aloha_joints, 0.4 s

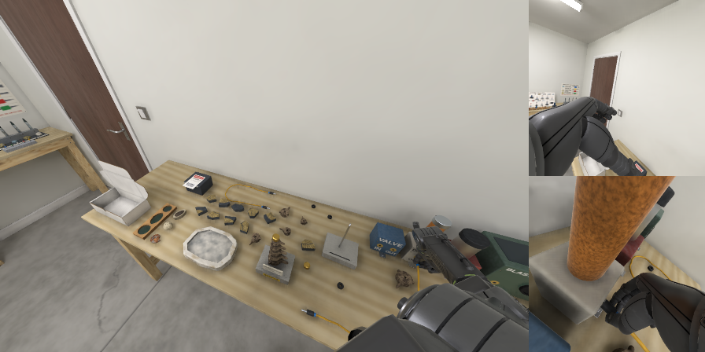R joints -20 51 24 56 30 -67 105, 185 -728 890, 20 4 -98, -70 -70 -17, 7, tips 14 30 104, 19 52 105, 5 48 105, -9 36 47, -19 35 43. L joints 113 74 -62 115 82 -64 87, 481 253 1574, 52 -68 -52, -86 -43 -29, 81, tips 13 10 103, 18 -89 104, 3 -89 105, -11 -90 102, -24 -88 86. Torso joints 914. Base. Head -24 38. Camera 127 -35 1597, 71 -32 -62, -41 -91 0
[1.971, 1.293, -1.089, 2.007, 1.427, -1.126, 1.517, 1.00, 0.013, 0.010, 0.103, 0.018, -0.089, 0.104, 0.003, -0.089, 0.105, -0.011, -0.090, 0.102, -0.024, -0.088, 0.086, -0.355, 0.893, 0.415, 0.976, 0.524, -1.178, 1.836, 0.09, 0.014, 0.030, 0.104, 0.019, 0.052, 0.105, 0.005, 0.048, 0.105, -0.009, 0.036, 0.047, -0.019, 0.035, 0.043, 0.914, 0.000, 0.000, 0.000, -0.423, 0.670]

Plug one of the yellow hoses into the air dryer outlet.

[1.970, 1.287, -1.091, 2.003, 1.422, -1.124, 1.518, 1.00, 0.013, 0.010, 0.103, 0.018, -0.089, 0.104, 0.003, -0.089, 0.105, -0.011, -0.090, 0.102, -0.024, -0.088, 0.086, -0.319, 0.894, 0.402, 0.953, 0.503, -1.137, 1.847, 0.00, 0.018, 0.066, 0.083, 0.016, 0.031, 0.096, 0.004, 0.029, 0.095, -0.009, 0.036, 0.047, -0.018, 0.034, 0.043, 0.914, 0.000, 0.000, 0.000, -0.423, 0.670]
